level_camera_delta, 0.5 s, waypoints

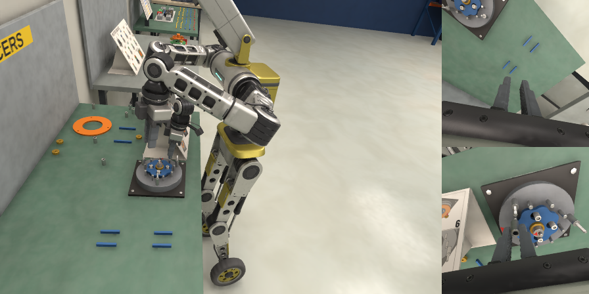R -115 715 975, -20 98 -1, 7 1 -100, 14. L -138 472 683, -10 99 -6, 53 0 -85, 18. Base. Camera 824, 7 56 82, 99 -12 0

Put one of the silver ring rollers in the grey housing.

R499507498500500500486 L500500500 B500500500
